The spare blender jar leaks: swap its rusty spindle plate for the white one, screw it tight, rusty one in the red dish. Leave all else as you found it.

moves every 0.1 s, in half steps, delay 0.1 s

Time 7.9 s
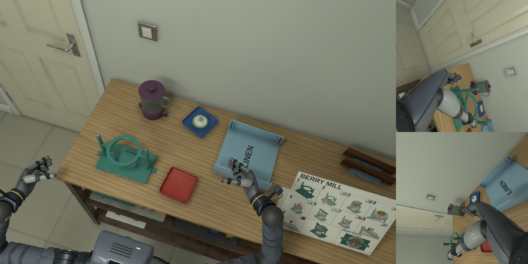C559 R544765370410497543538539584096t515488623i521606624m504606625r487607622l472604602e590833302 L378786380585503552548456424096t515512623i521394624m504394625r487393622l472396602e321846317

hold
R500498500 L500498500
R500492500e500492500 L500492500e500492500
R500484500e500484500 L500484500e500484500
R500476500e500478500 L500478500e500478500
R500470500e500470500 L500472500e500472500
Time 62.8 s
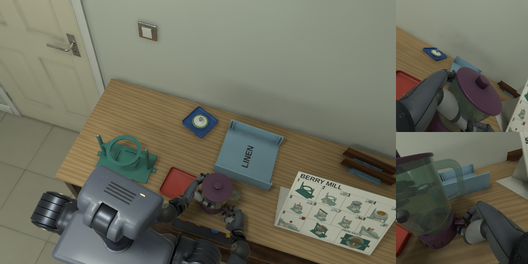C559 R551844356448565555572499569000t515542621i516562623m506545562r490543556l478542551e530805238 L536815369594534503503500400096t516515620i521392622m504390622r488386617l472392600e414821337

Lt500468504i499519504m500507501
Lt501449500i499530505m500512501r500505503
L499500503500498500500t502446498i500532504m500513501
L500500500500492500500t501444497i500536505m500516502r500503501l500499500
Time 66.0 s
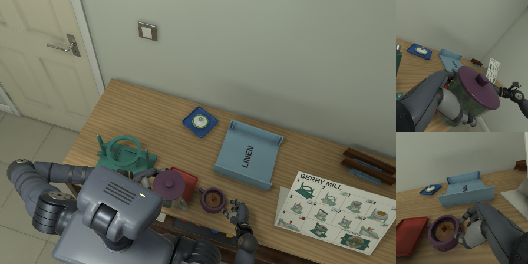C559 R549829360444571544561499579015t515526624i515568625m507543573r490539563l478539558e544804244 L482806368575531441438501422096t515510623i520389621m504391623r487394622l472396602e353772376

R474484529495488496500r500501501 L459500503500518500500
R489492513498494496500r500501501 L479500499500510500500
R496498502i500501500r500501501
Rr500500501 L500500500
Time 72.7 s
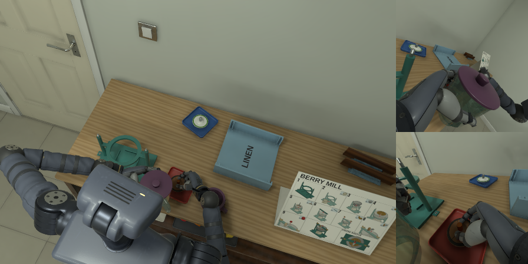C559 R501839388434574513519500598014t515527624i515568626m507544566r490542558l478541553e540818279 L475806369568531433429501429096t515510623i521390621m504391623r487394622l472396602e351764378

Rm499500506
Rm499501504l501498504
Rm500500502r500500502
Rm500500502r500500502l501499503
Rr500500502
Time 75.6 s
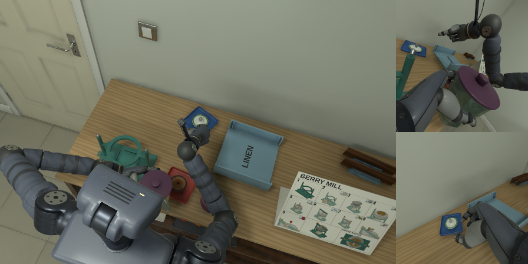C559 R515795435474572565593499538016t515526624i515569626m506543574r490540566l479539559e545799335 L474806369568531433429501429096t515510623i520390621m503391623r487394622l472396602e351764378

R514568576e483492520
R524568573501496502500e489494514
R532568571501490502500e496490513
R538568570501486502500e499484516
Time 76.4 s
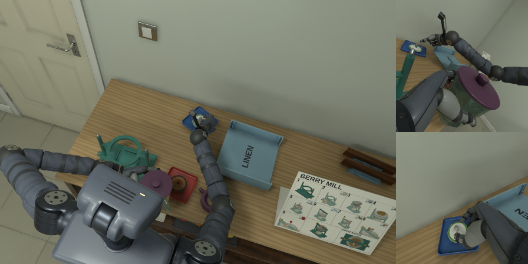C559 R528824465467571562588499548016t515526624i515569626m506543574r490540566l479539559e541792345 L475806369568531433429501429096t515510623i520390621m503391623r487394622l472396602e351764378

R516526528501492502500
R508512512
R504502503
hold
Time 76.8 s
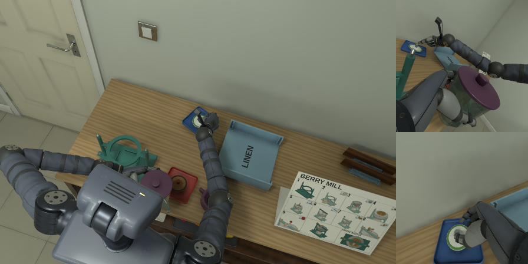C559 R530828469464571561586499551016t515526624i515569626m506543574r490540566l479539559e539789348 L475806369568531433429501429096t515510623i520390621m503391623r487394622l472396602e351764378

hold
R496516506
R493530513
R492538515
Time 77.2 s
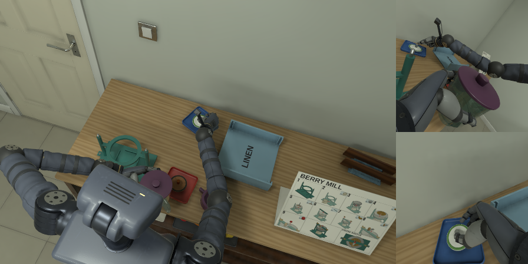C559 R529831471464571561586499551016t515526624i515569626m506543574r490540566l479539559e536789349 L475806369567531433429501429096t515510623i520390621m503391623r487394622l472396602e351764378

R492538515
R495534512
R496524506e483484515
R500514500
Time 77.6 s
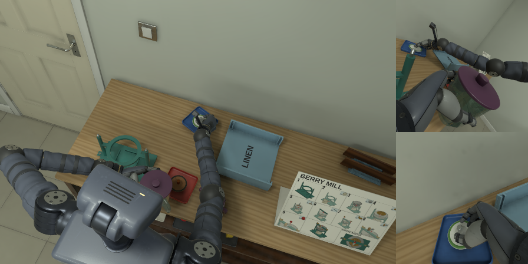C559 R528838473464571561586500551016t515526624i515569626m506543574r490540566l479539559e530786353 L474806369568531433429501429096t515510623i520390621m503391623r487394622l472396602e351764378

Lt499449497i500545504m502518502r501513503
hold
Rt501504500i500495500
Rt501505500
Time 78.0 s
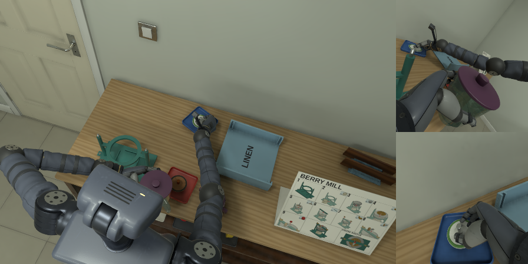C559 R528839473464571561586499551014t515526624i515568626m506543574r490540566l479539559e530785353 L475806369568531433429501429096t515510623i521390621m504391623r488394622l472396602e351764378

Rt500505500i500494500
Rt500504500i500494500
Rt500504500i501494500
Rt500504500i501494500
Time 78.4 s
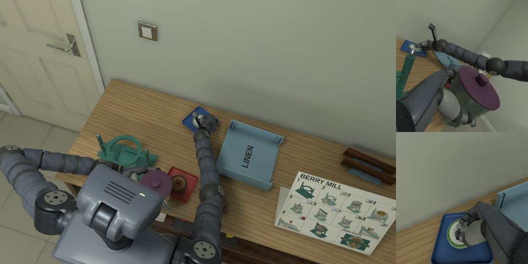C559 R528839473464571561586499551005t515532624i516560626m506543574r490540566l479539559e530785353 L475806369568531433429501429096t515510623i521390621m504391623r488394622l472396602e351764378

Rt500502500i501494500
Rt500503499i500495498
Rt501508498i501492497m500500498r500500498l500500499
Rt501513496i502489495m500500497r500500497l501500497
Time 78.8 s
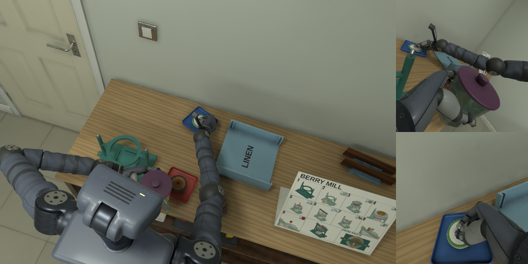C559 R528839473464571561586499551004t515532625i516558626m506543574r490540565l479539559e530785353 L474806369568531433429501429096t515510623i521390621m504391623r488394622l472396602e351764378

Rm500500497 Lt501449497r500513503
Rt501513496i502488496m500500497r500500497l501501497
Rm500500497r500500497
Rm500500497l500500498
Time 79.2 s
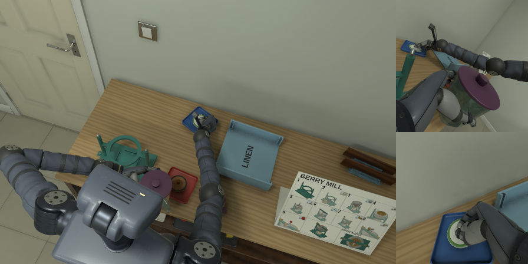C559 R528839473464571561586499551002t515534624i516558626m506544570r490540561l479540555e530785353 L475806369568531433429501429096t515510623i521390621m504391623r488394622l472396602e351764378

Rm500500497r500500497l500500498
hold
R500496500m500500497r500501497l500501498
R500486500
R500474500m500500497r500501498l500501498
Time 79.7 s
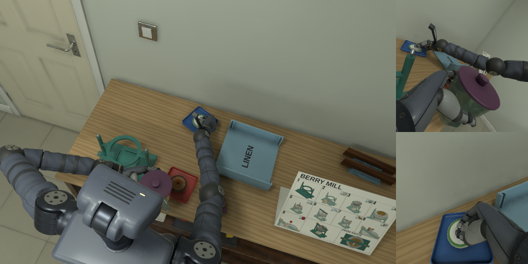C559 R528838473464571561586499551002t515534624i516558626m506544566r490541558l478540553e531785353 L475806369568531433429501429096t515510623i521390621m504391623r488394622l472396602e351764378

R500468500
R502462499
R500462500m500501498r500501499l500501499
R499466498
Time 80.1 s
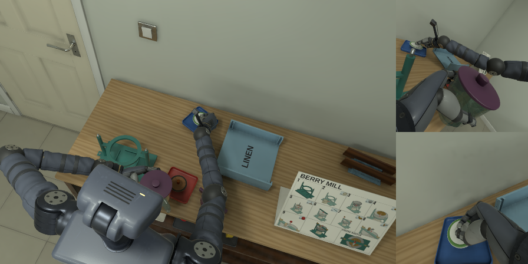C559 R528831473464571561586499551002t515534624i516558626m507544564r490541557l478541551e534786352 L475806369568531433429501429096t515510623i521390621m504391623r488394622l472396602e351764378

R499478498
hold
R500500500
hold
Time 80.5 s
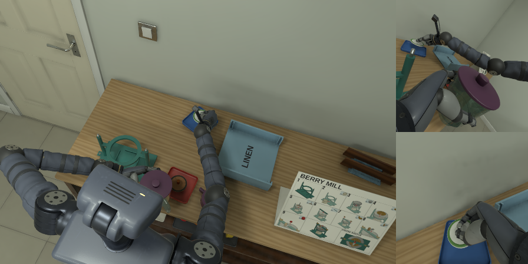C559 R528828473464571561586499551003t515534624i516558626m507545562r490542556l478542550e535786352 L475806369568531433429501429096t515510623i521390621m504391623r488394622l472396602e351764378

R500496500
R499480498
R500460496
R502438483500498500500 Lt502449497m500518502
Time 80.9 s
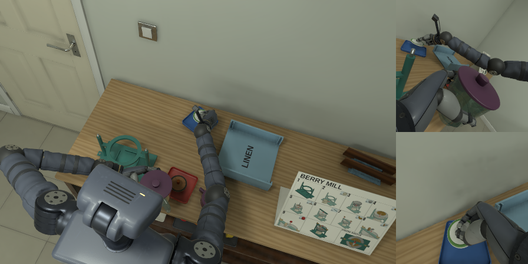C559 R528825473464571561586499551003t515534624i516558626m507545562r490542556l478542550e537786351 L474806369568531433429501429096t515510623i521390621m504391623r488394622l472396602e351764378

R507428465500496500500e554506474
R511446434500492500500t503512497r499501500e573520449
R514472405500488500500e581532425
R516490391498488501500e579534412
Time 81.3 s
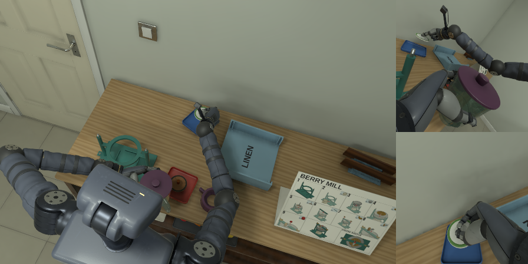C559 R529813463462571559584499554003t516533624i516558626m507545562r490543556l478542550e551790341 L474806369568531433429501429096t516510623i521390621m504391623r487394622l472396602e351764378

R517492390498488501500e575526410
R516492391500488500500e570518408
R516492391500488500500e566508405
R517494390499488503500e562498405
